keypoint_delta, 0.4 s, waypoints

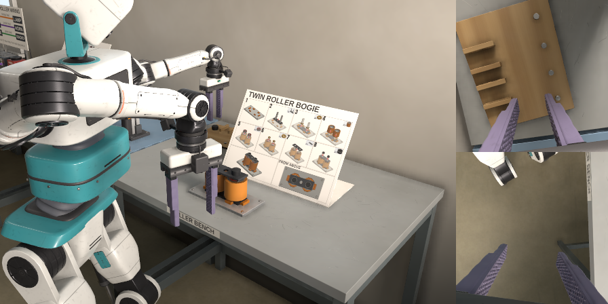R -74 551 909, 0 100 0, 83 0 56, 83. L -50 627 1802, 0 100 -1, -65 -1 -76, 44. Base. Camera 1519, 0 40 92, 100 -1 0

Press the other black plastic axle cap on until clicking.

R500500500500500500500500500 L501528565500501505500499505 B500500500
